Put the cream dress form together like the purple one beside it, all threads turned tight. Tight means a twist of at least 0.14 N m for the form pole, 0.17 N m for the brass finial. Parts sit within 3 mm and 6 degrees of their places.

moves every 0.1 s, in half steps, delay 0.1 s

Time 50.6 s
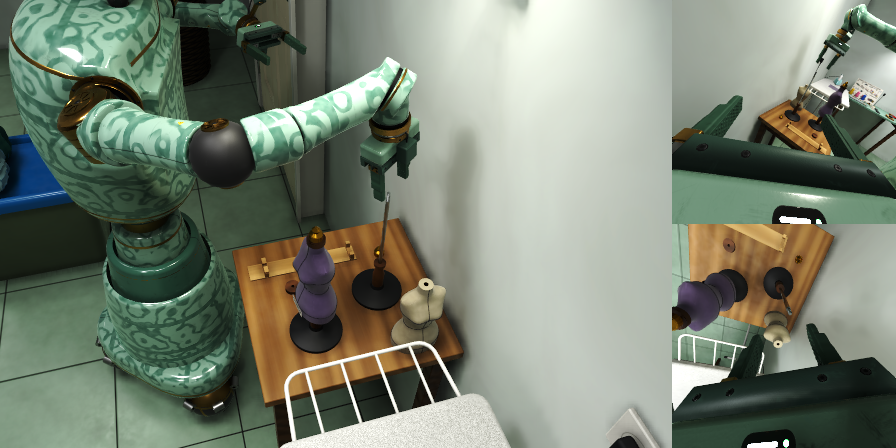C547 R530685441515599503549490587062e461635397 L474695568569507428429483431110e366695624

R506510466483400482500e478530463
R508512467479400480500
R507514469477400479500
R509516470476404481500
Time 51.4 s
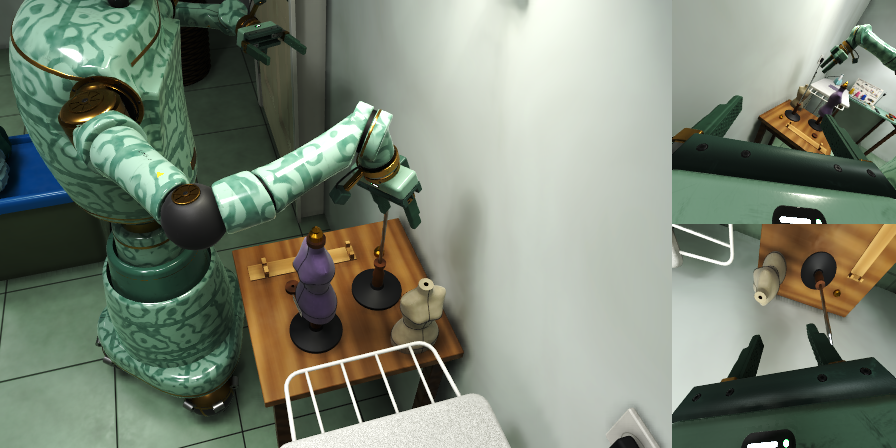C547 R534692427537593508421527555062e452650384 L474695568569507428429483431110e366695624

R511522474462406477500e476522481
R511524474461406476500e478520482
R510526476460408478500e479522485
R510528476456408476500e478524486
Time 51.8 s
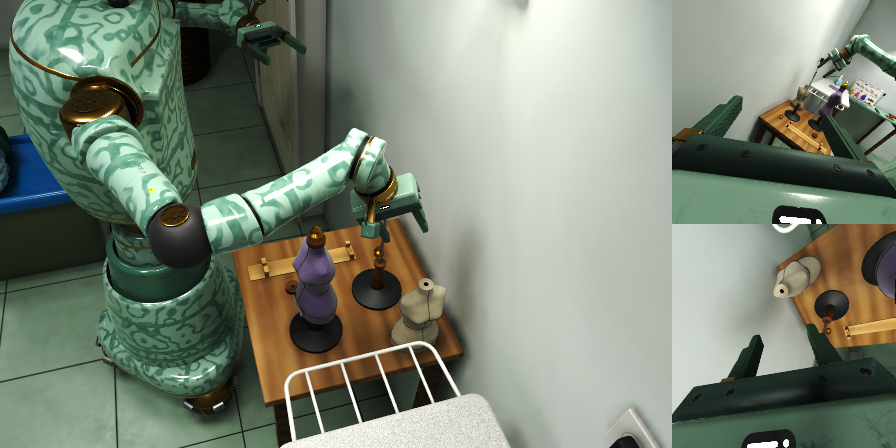C547 R537697421546588512413547484062e447655380 L474695568569507428429483431110e366695624

R510528476455408475500e479520488
R511530478452408475500
R512532479450412474500
R514532481450414474500
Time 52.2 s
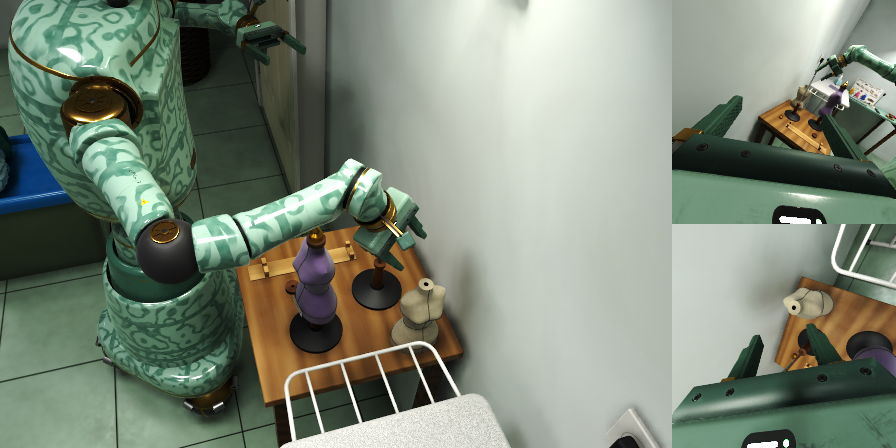C547 R539703417552584515449545427062e444658379 L474695568569507428429483431110e366695624

R510536483450414474500
R511536486453424476500
R512536491460438481500
R511530497472458485500
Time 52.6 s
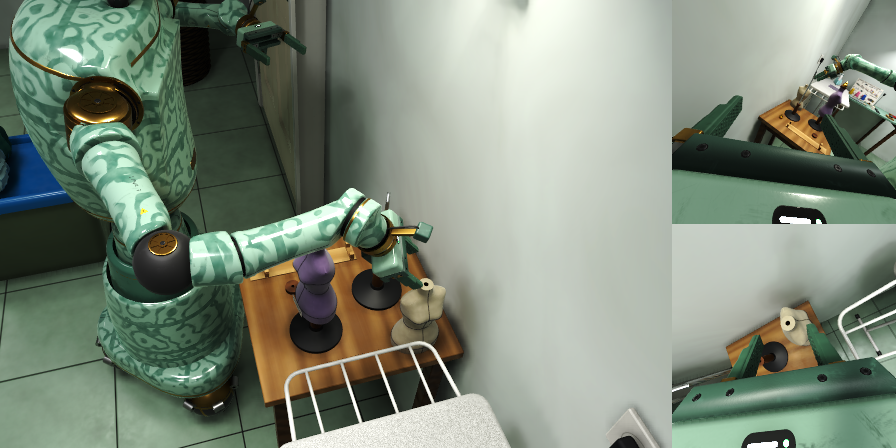C547 R542711413558579519515512402062e443664378 L474695568569507428429483431110e366695624

R509522501483474490500
R504510500493488496500
R500502500498496499500
hold
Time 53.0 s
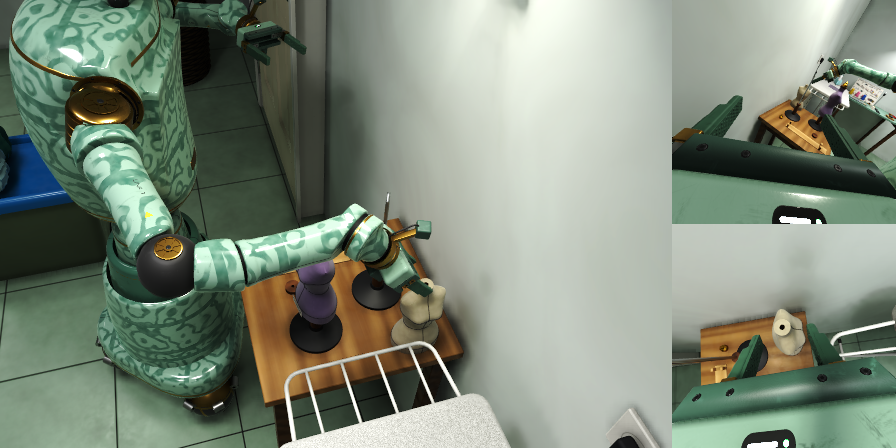C547 R544715413559578520532500405062e443665378 L474695568569507428429483431110e366695624

hold
hold
R508516507
R516534512
R521544512
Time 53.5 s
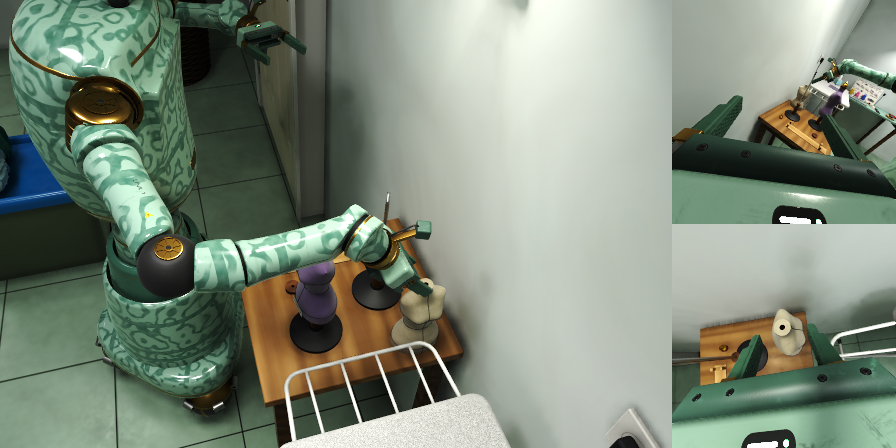C547 R545718414559578520532500405062e445667380 L474695568569507428429483431110e366695624

R522542511e522514518
R516538508e518512516
R513530506e515510514
R507518504
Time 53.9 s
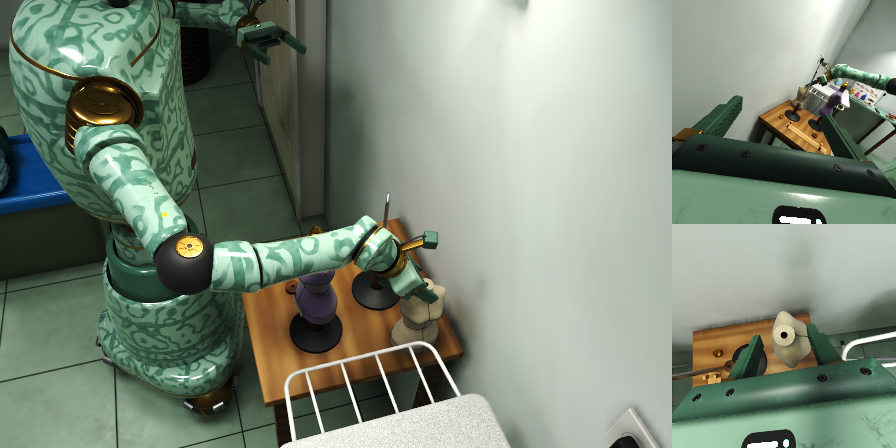C547 R549727416559578520532500405062e449670384 L474695568569507428429483431110e366695624

hold
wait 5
R500498500
hold
R500498500
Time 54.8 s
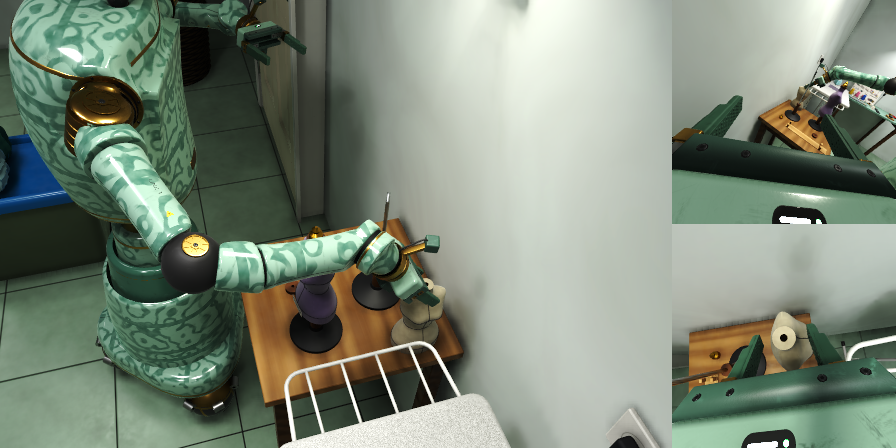C547 R550728416559578520532500405062e449670384 L474695568569507428429483431110e366695624

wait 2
R498496499
R498494499500500500460 L500502496
R498496499500500500460 L504514479496500502500
R500494500500500500460 L510530457491502504500
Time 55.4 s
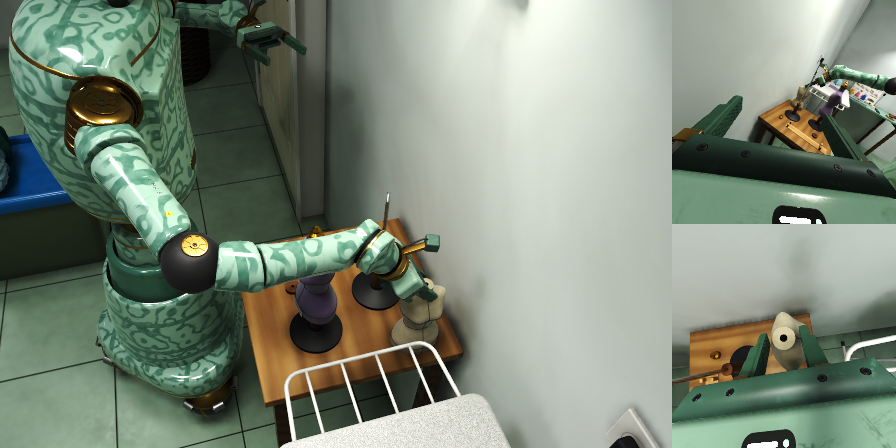C547 R550727416559578520532500405030e449670384 L475697566569506428430482431110e367696624

R501472498500500500490 L518544436481504507500
R500444500500500500490 L522552422474506512500
R497418505500500500490 L523552416470510515500
R495400511500502500500 L524550414471510517500
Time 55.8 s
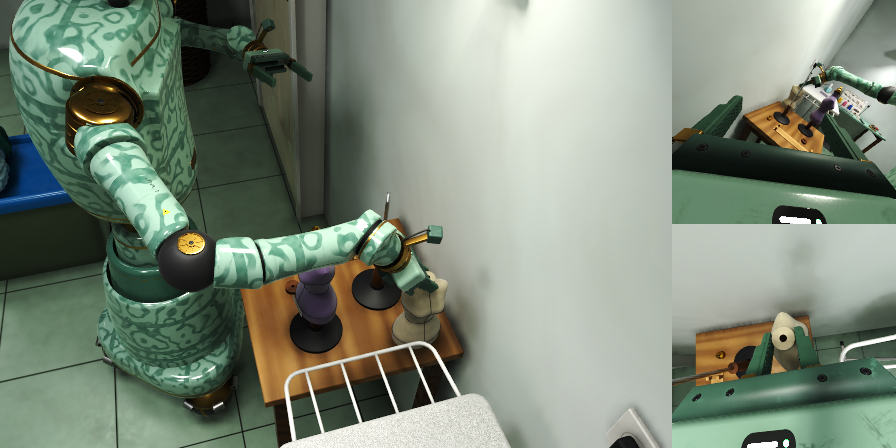C547 R549717416559578520532500405030e449666382 L479707550565498424428465439110e376708619

R495392516 L526546415471510520500
R494388517500502500500 L529544414472512523500
R493388519500504500500 L530542415473512526500
R492388521498504499500e505454503 L531540414474512527500
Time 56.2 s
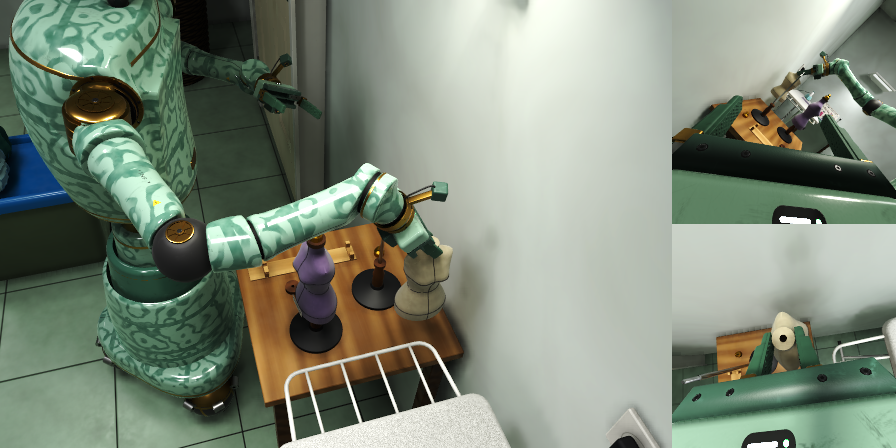C547 R548697419559579519531500405030e449660382 L485715534560491421430446453110e385717611

R493386524499504497500 L532538412478512529500
R491386523501506498500 L532536412480512530500
R490392524500506500500 L532538412483512532500
R488390528500506500500 L533536410485512533500
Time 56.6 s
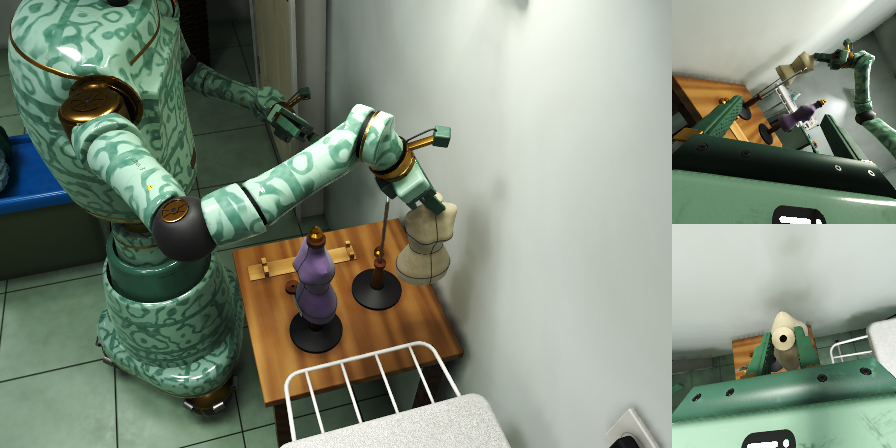C547 R546670425560578516527500404030e452648384 L493724512554490417442424472110e402726597

R482392534501506498500 L532534409486510534500
R475398541501508498500e509444520 L531532407488508535500e541506476
R465412554500508500500 L529532406490508536500e572506450
R458428566500508500500 L531532402492508537500e577498446
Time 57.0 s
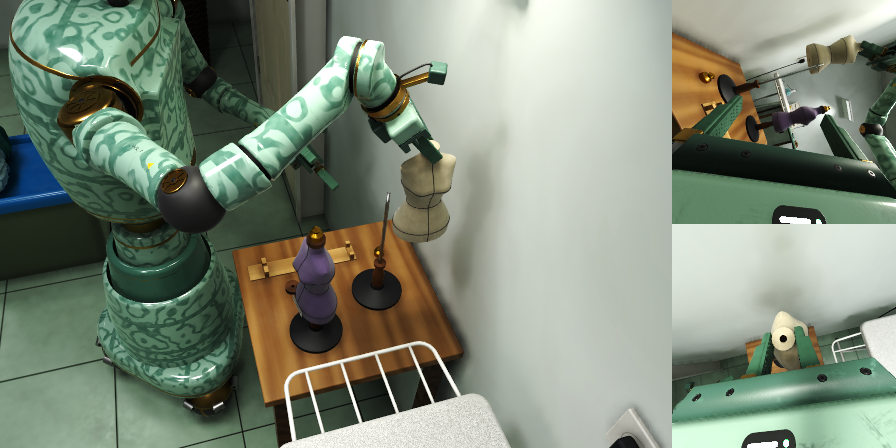C547 R540649434561578513521500402030e454637388 L500731492550494414461409483110e417729586

R455458571500508500500 L530530401494506536500
R457482567501506498500 L525526401495506535500
R467502550500504500500 L520524409498504529500
R479510531500502500500 L516520423501502522500
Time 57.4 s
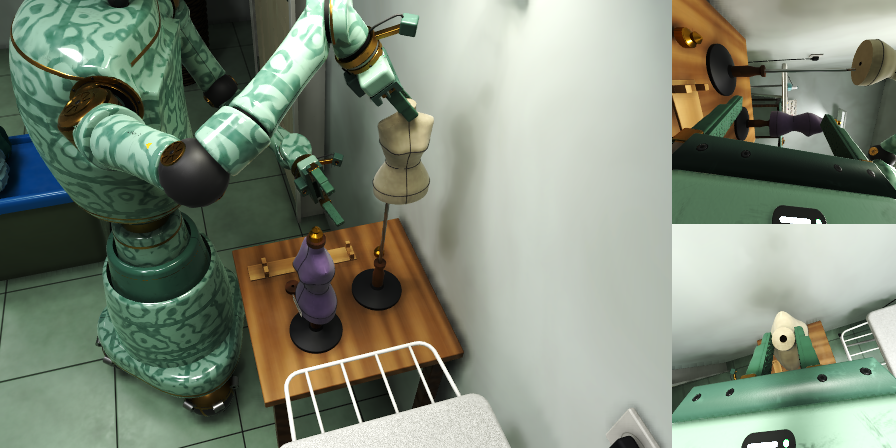C547 R532644447562578510516500401030e455631392 L505737471546503411484402489110e432726573

R491508515 L511514443500500512500
L506508459501500505500
R497498501 L503504480
hold
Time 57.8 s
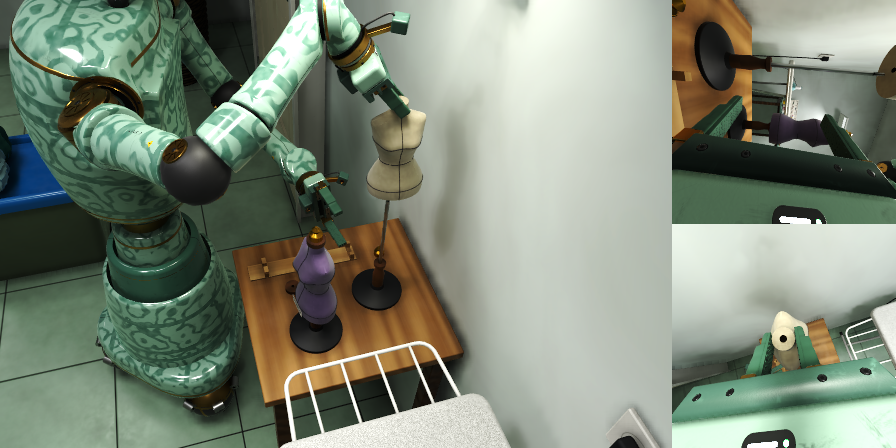C547 R531645449562578510516500401030e455631392 L507739462546506411489401488110e436725565

hold
hold
hold
R497510498501500503500
R492518498500500504500
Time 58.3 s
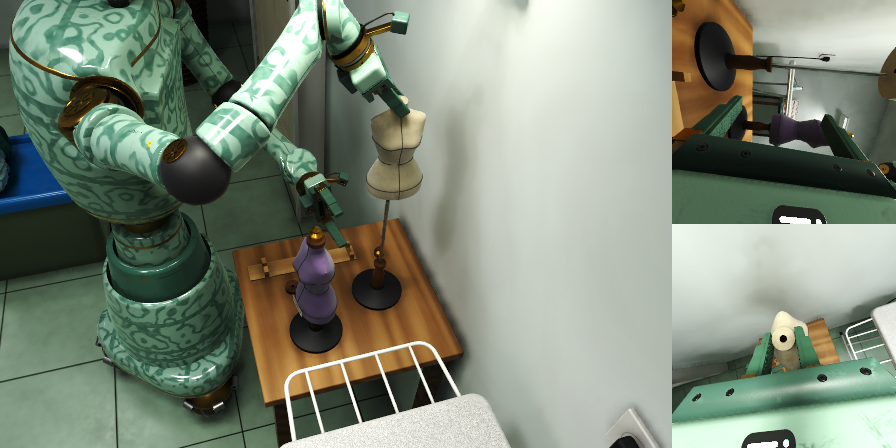C547 R531645449561578510516500401030e455632392 L507739462546506411489401488110e436725566

R492518498
R496512500499500502500
R497510501
R499508502
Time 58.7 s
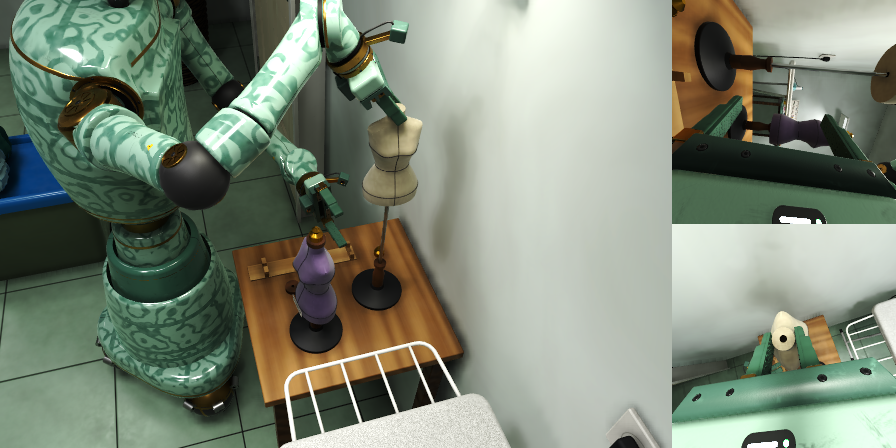C547 R530649449560580510516500401030e455633391 L507739462546506411489401488110e436725566

hold
R498500499
hold
hold
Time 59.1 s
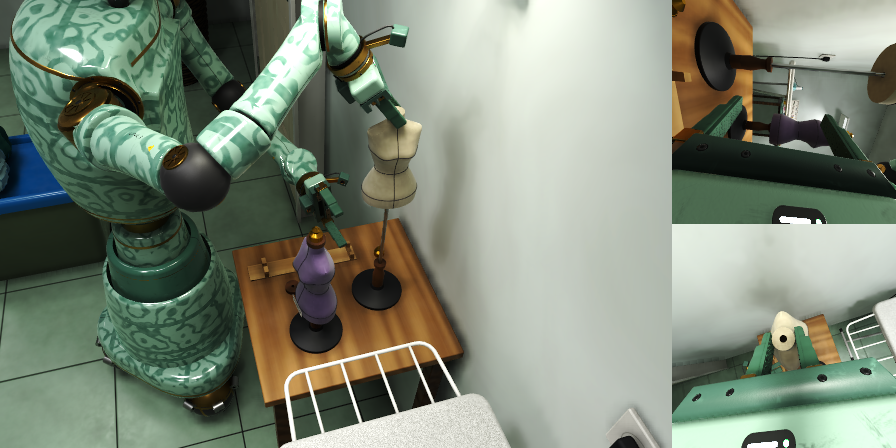C547 R530650448559580510516500401030e455633391 L507739462546506411489401488110e436725566

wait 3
R500508500
R502518501
R502520501
R500516500
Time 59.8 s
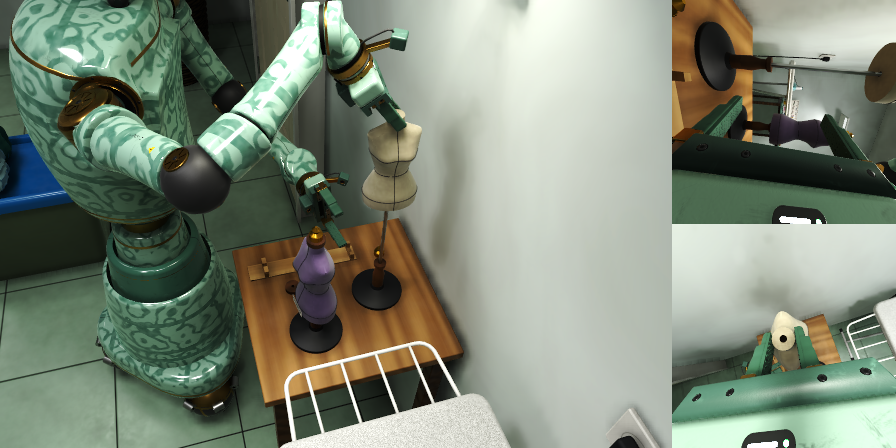C547 R530653449560580510516500401030e455635390 L507739462546506411489401488110e436725566

R499512502
R497508501501500503500
R500510500501500503500
L501500498
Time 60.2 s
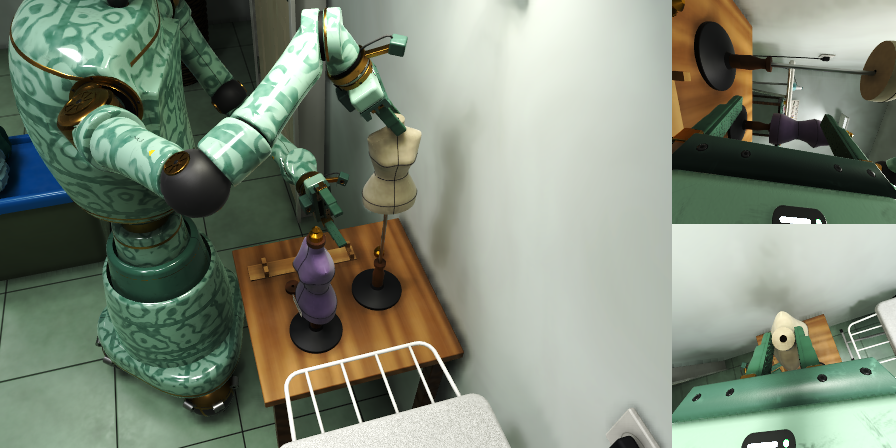C547 R530654449560579510516500401030e455635390 L507739462546506411489401488110e436724566

hold
hold
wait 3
R500502500
R500498500
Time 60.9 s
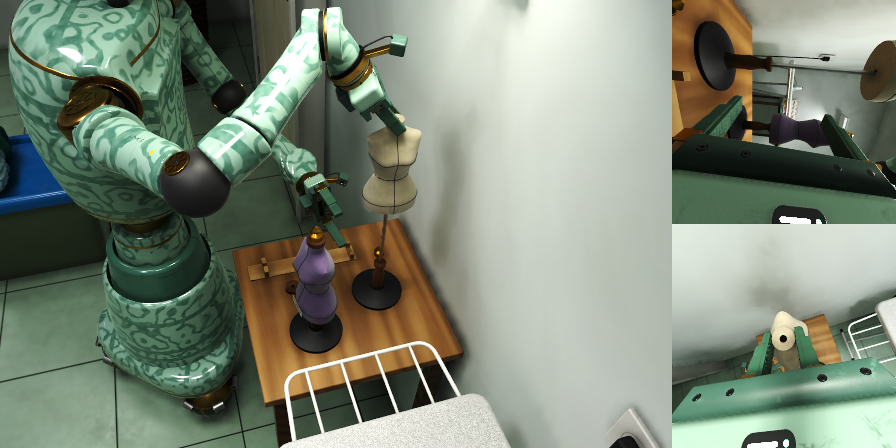C547 R530654449560580510516500401030e455635390 L507739462546506411489401488110e436725565

R498498499
R495498497499500497500
R495502497
R498506499500500500500
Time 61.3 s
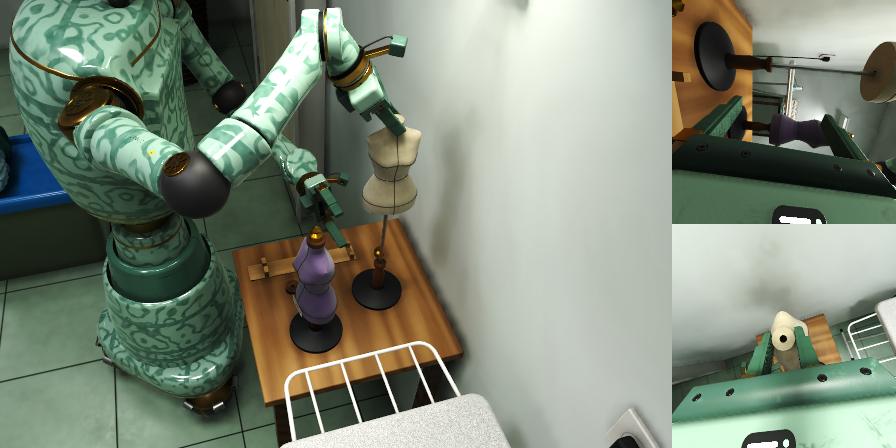C547 R530654448560579510516500401030e454636389 L507739462546506411489401488110e436724565

hold
hold
R497498501
hold
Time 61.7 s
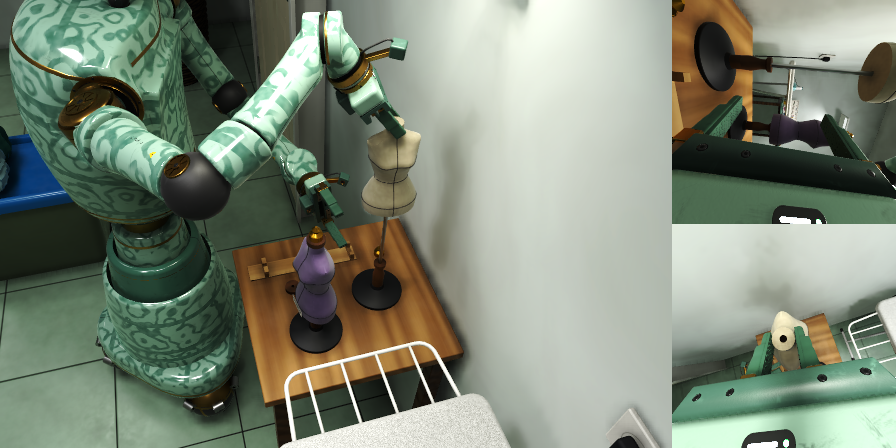C547 R530655448560580510516500401030e455636389 L507739462546506411489401488110e436724565

hold
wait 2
R499518502
R500540500
R500558500
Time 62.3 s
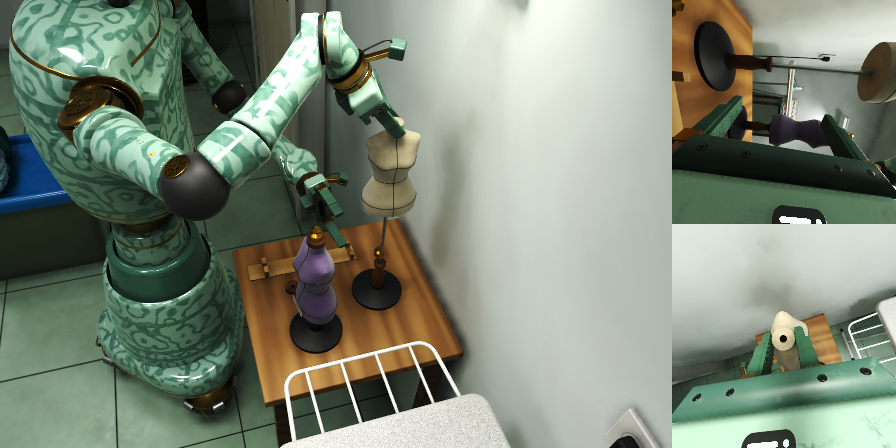C547 R530658448560580510516500401030e455638389 L507739462546506411489401488110e436724565

R500564500
R498566499e495524490
R498566499501500503500
R500568500
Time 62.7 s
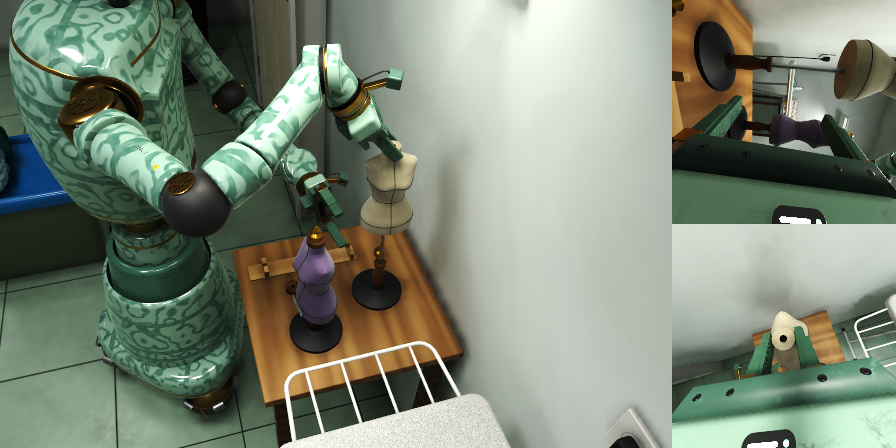C547 R530672448560580510516500401030e454644387 L507739462546506411489401488110e436724565

R500570500
R499568502
R497566501
R497566501499498502500
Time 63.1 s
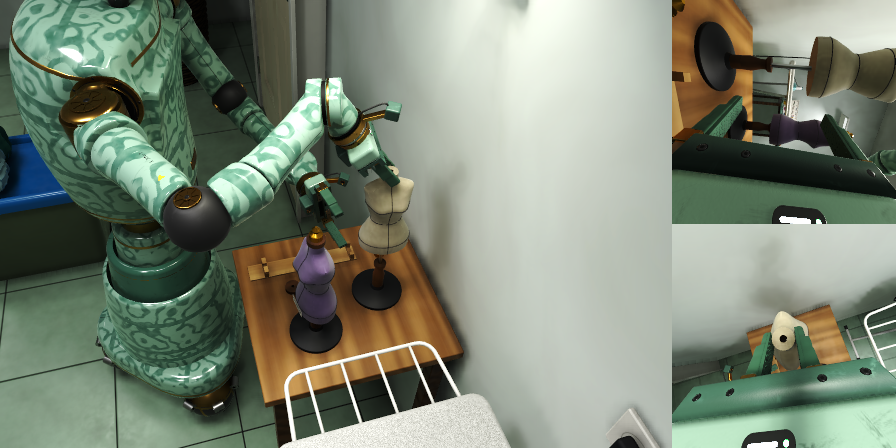C547 R531687448559580510516500401030e454651386 L507739462546506411489401488110e436724565

R500562500501498503500
R500548500
R497534501
R497522501
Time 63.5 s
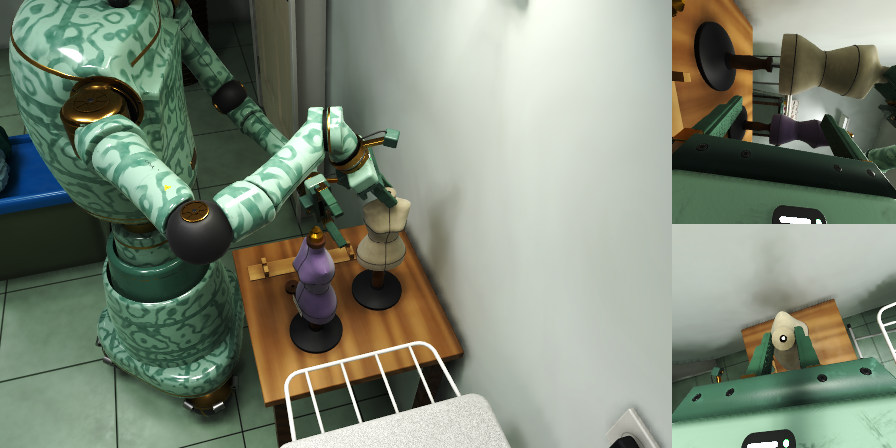C547 R531699448558581510517501401030e454656386 L507739462546506411489401488110e436724565

R497516501
hold
hold
hold
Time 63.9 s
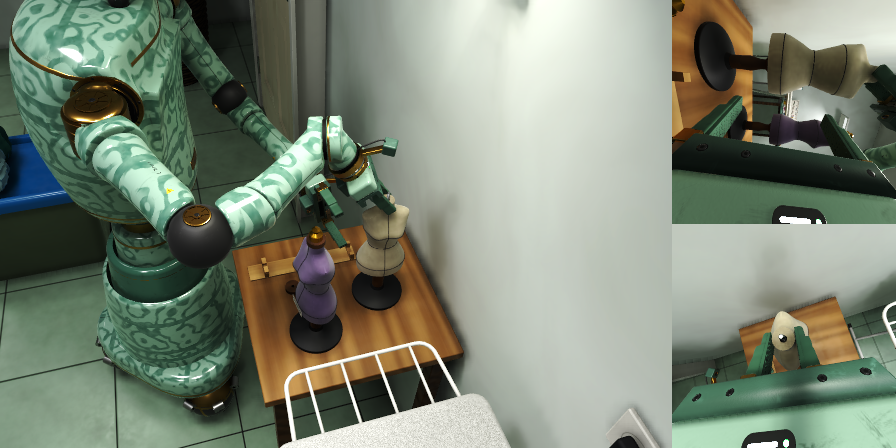C547 R531702448558581510516501401030e454657386 L507739462546506411489401488110e436724565

R497500501500500500532
hold
hold
hold
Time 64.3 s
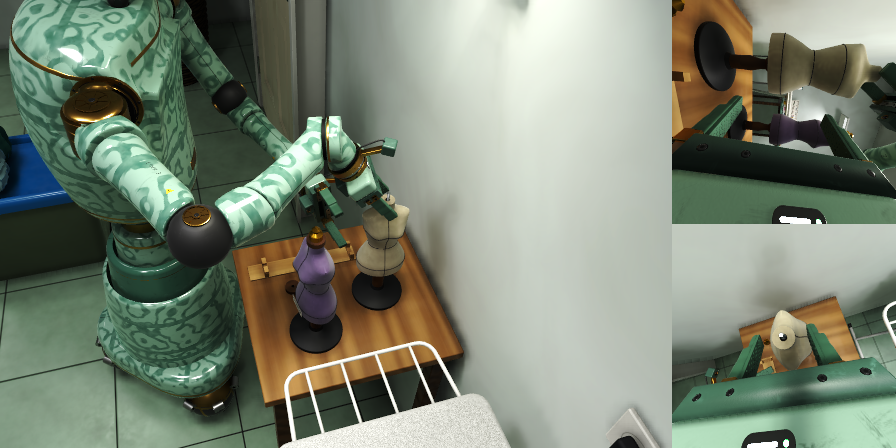C547 R531702448558581510516501401062e454657385 L507739462546506411489401488110e436724565

hold
R500498500
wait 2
R494474499
R489450498
R482442499
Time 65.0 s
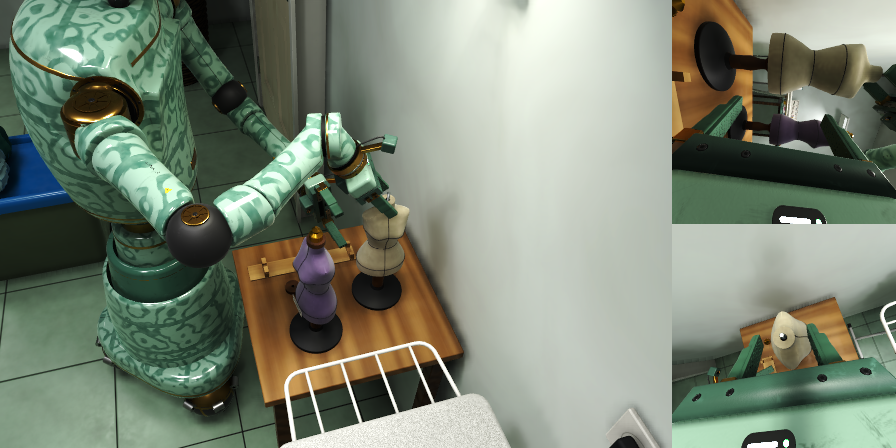C547 R530697448559580510517501401062e453655385 L507739462546506411489401488110e436724565

R476454502499500502500
R455476505499504506500
R431500510498508511497
R411522511497514517500e493484496
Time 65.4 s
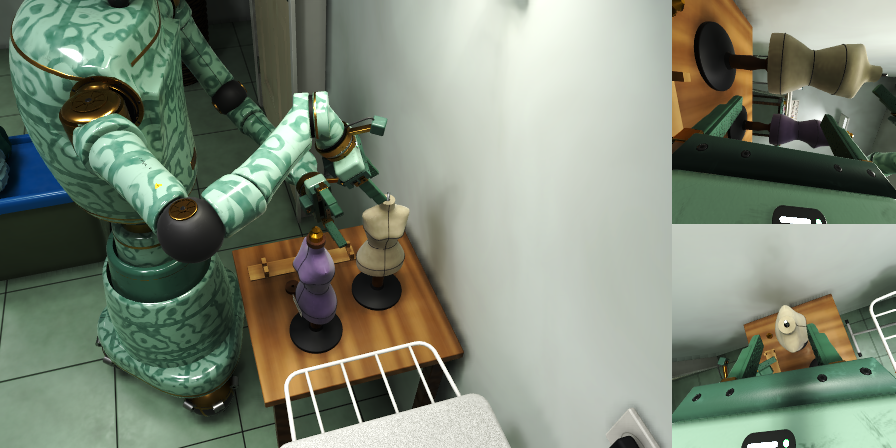C547 R520692449556583508514501401059e451651383 L507739462546506411489401488110e436725565

R401538512497518524500e498484499
R400548510495522527500e508486507
R404554507493526526500
R411558504492530525500
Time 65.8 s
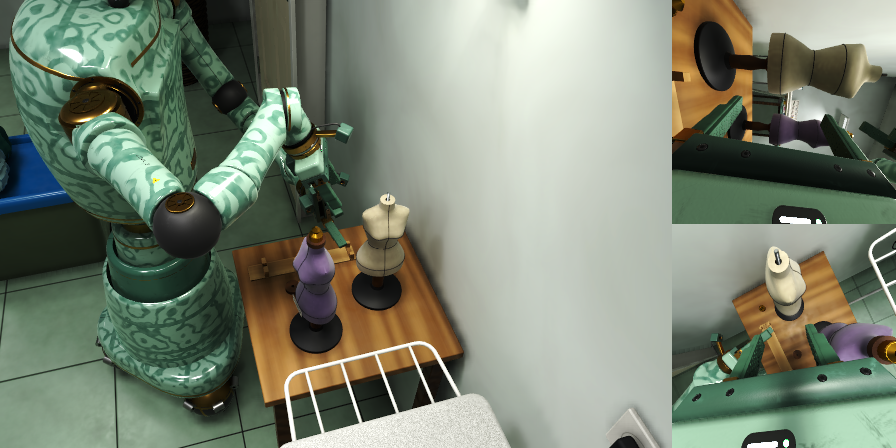C547 R502700450543590499501499400059e451649383 L507739462546506411489401488110e436725566

R418562504489532522500
R428568503489532514500
R435574503490534508500
R446578500490536501500
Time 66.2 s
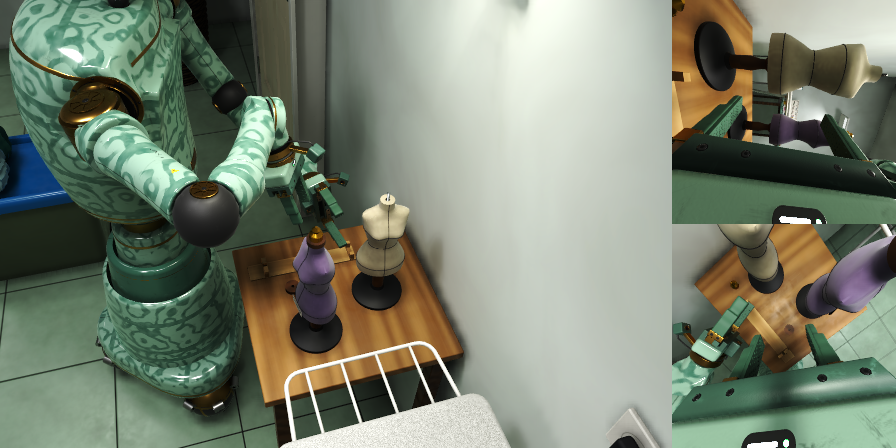C547 R484716451529594483475490404059e459650390 L507739462546506411489401488110e436725566

R459580498490534494500
R472582497492532486500
R480582497494528480500
R489584495496526476500
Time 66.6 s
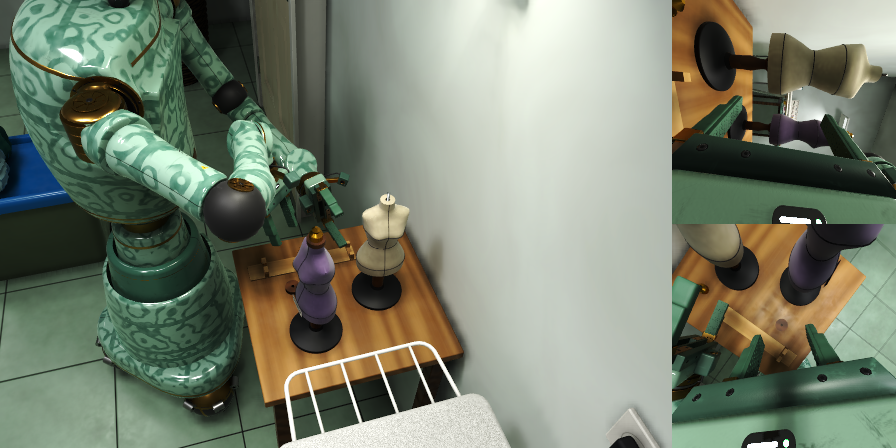C547 R478734450531590470452488413059e467659400 L507739462546506411489401488110e436725566

R498586496498522473500
R502580497498518473500
R505570496500512477500
R508552495500508484500
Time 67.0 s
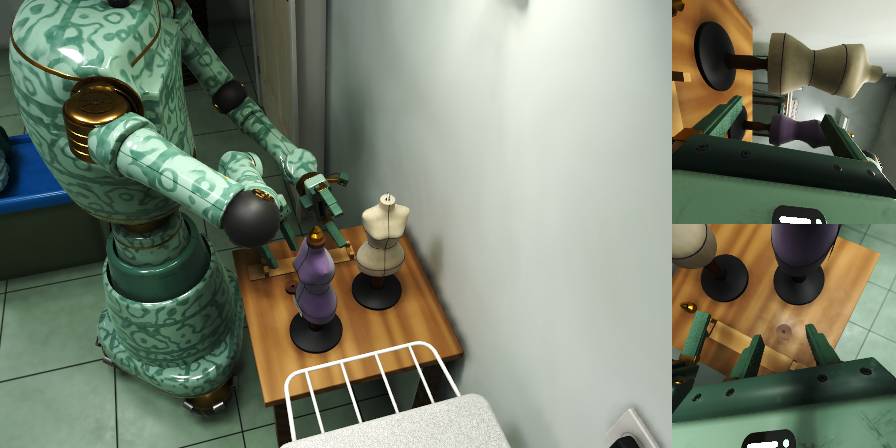C547 R478751450543582463439497421059e469673407 L507739462546506411489401488110e436725566

R506534494501504491500
R504516498500502496500
hold
hold
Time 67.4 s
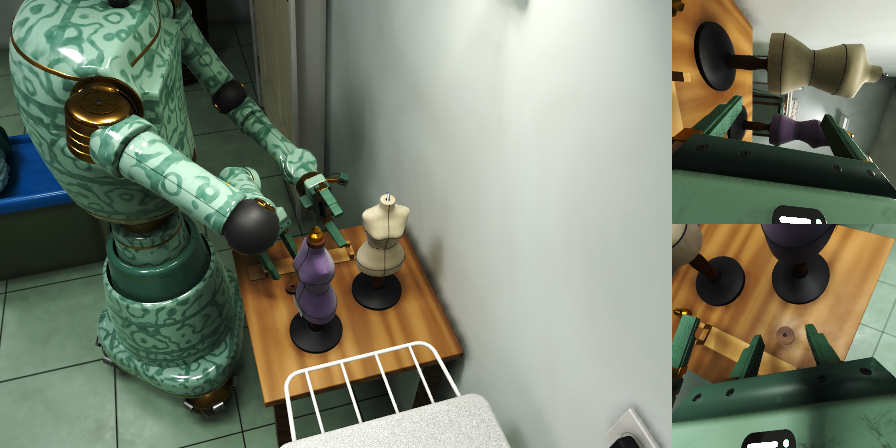C547 R479756449546581462437500423059e469677408 L507739462546506411489401488110e436725566

hold
hold
R505520499e490520494
R511540497e480540490
R512550496
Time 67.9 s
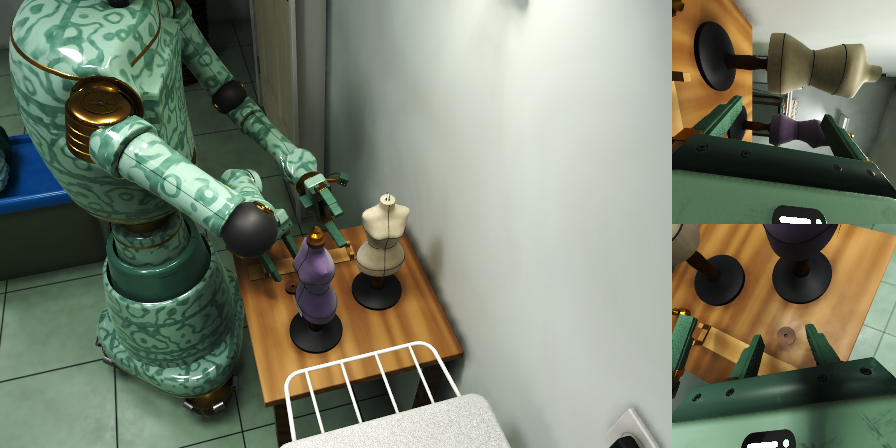C547 R480760449546581462437499423059e467681407 L507739462546506411489401488110e436725566

R512550496501498498500
R510542495
R507534492
R503518495
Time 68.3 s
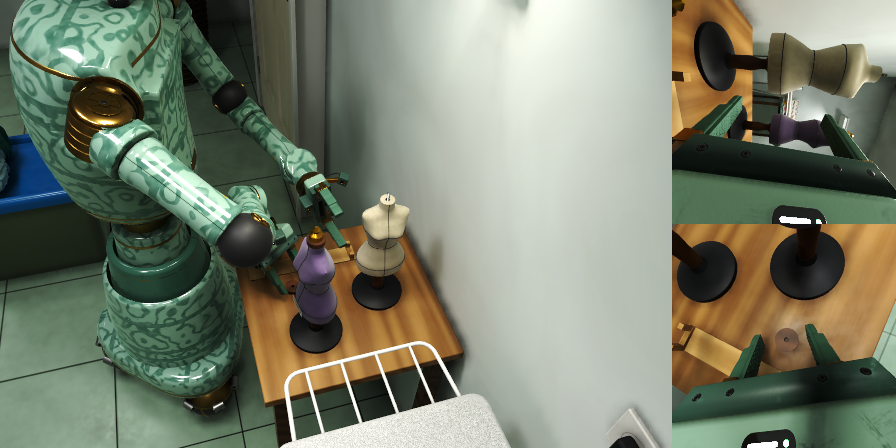C547 R483770447546580463437500422059e465686408 L507739462546506411489401488110e436725566

R501506498
hold
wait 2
R500502500
R500504500500500500460
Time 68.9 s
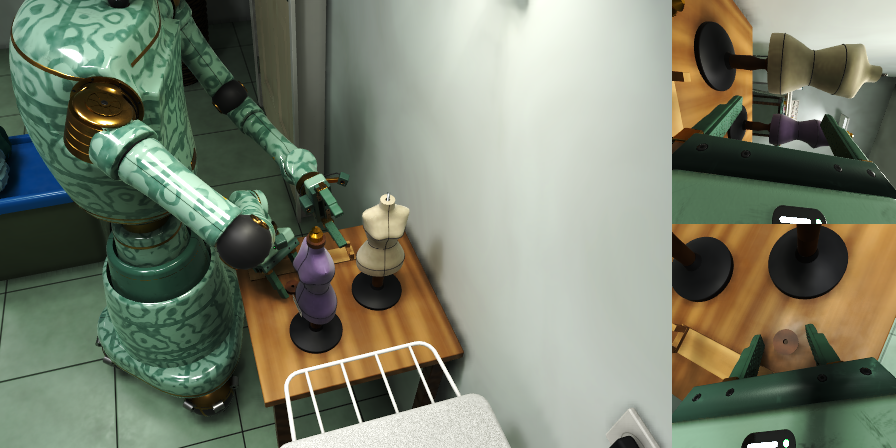C547 R483771447546580463437500422059e465686408 L507739462546506411489401488110e436725566

R499504502500500500460
R499500502500500500460
R500500500500500500490
R500496500500500500490
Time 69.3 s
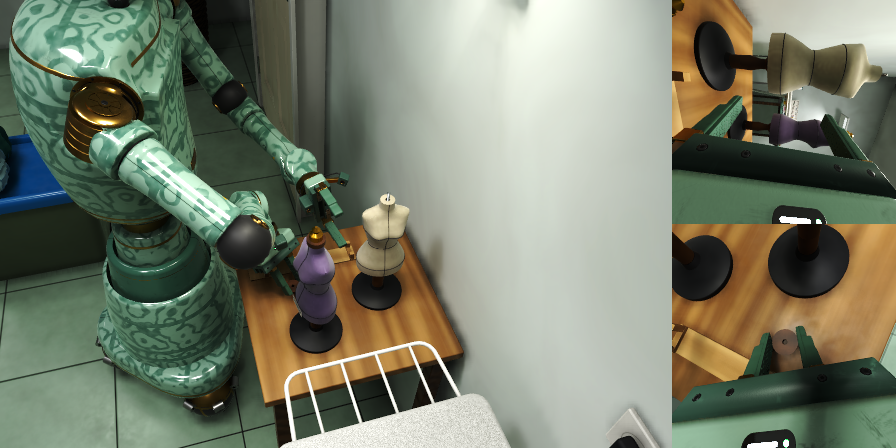C547 R483771447546580463437500422034e465686408 L507739462546506411489401488110e436725566

R498474499500500500490
R498446499
R499418497
R500402496
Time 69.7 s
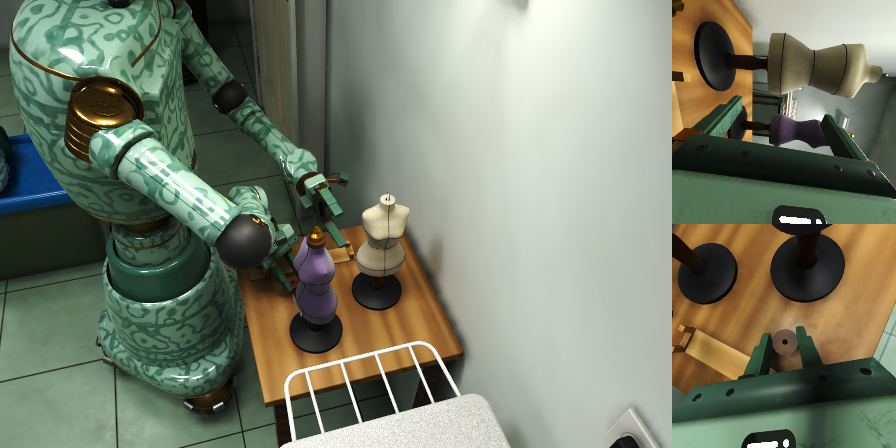C547 R483764447546581463438500422034e465681405 L507739462546506411489401488110e436725566

R503392495500498500500e504432474
R506390494
R512392496497496501500
R520392498497496501500
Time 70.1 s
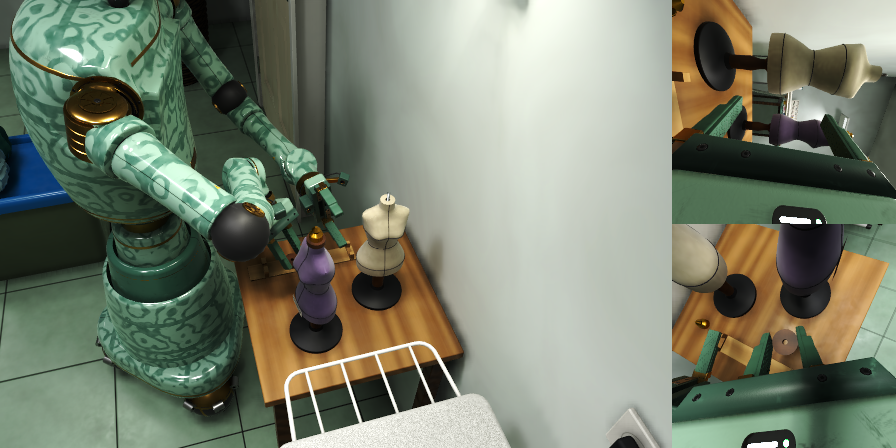C547 R484741446547581464439501421034e465666399 L507739462546506411489401488110e436725565

R529394502500496500500
R536396506500494500500
R546402509497492501500
R553406513498492499500
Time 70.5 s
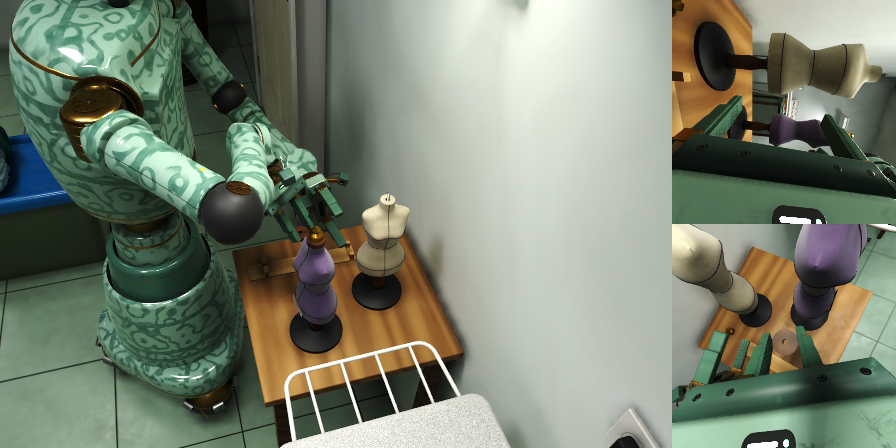C547 R491718447549581466443500418034e464651396 L507739462546506411489401488110e436725565

R562412517500492500500
R570416519500492500500
R576422521500492500500
R579432520501490498500
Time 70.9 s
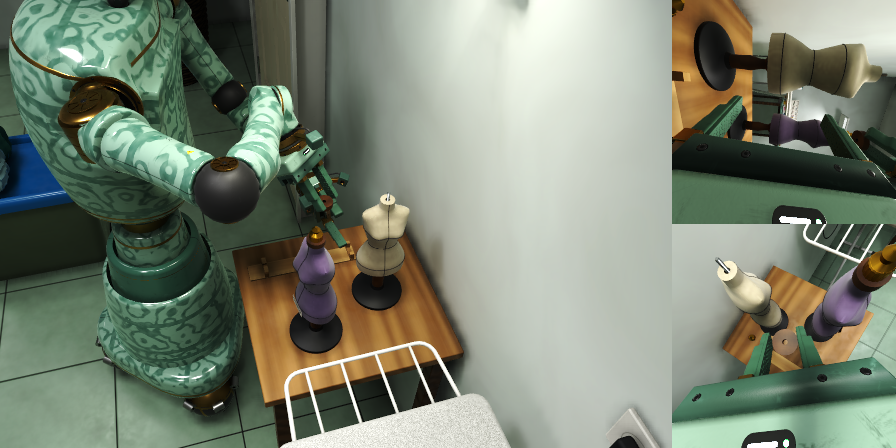C547 R505700451550581469448500415034e464642398 L507739462546506411489401488110e436725565

R577446512499490497500
R572460504499492497500
R554480496
R536496491
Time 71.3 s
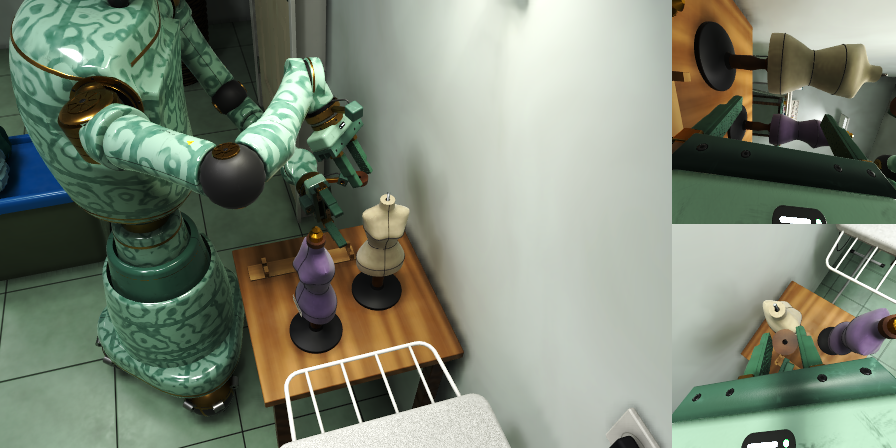C547 R521689453552581472453500412034e466642401 L507739462546506411489401488110e436725565

R517502492
R505502496500498500500
hold
hold
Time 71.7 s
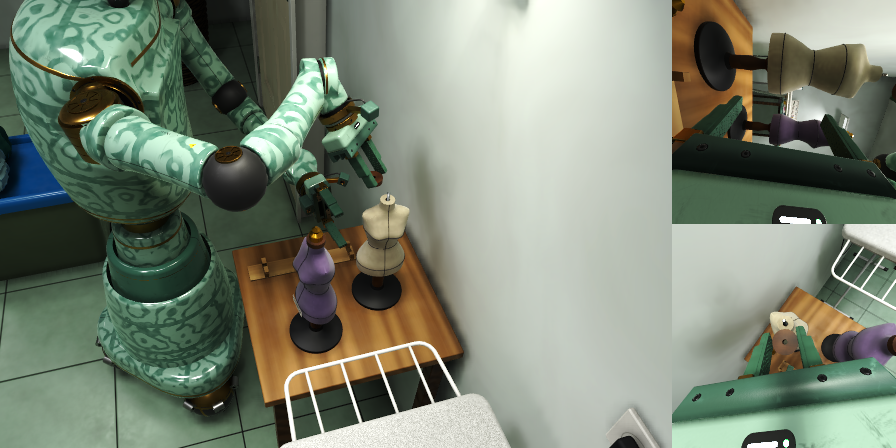C547 R524689452553581473454500411034e466643400 L507739462546506411489401488110e436724565

hold
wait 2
R514500492
R529504483
R535508477
